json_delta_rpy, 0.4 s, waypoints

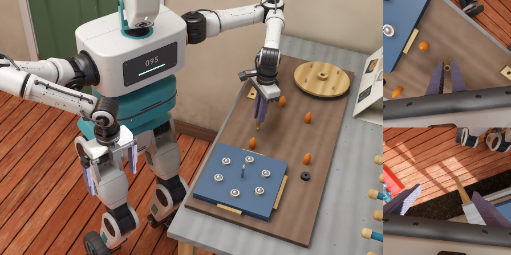R 349 -280 181, 0 0 -100, 0 100 0, 128. L 338 327 98, 0 0 -100, -96 27 0, 15. Base. Camera 1240 -734 1312, -56 47 -68, 61 79 4

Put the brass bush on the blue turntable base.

{"right": {"position": {"x": 0.6, "y": -1.0, "z": -0.6}}, "left": {"position": {"x": 52.8, "y": -78.8, "z": 30.0}, "rotation": {"roll": 0.2, "pitch": -0.3, "yaw": 0.0}, "grip": 0.06}, "base": {"forward": -0.1, "left": 0.0, "turn_left": 0.0}}
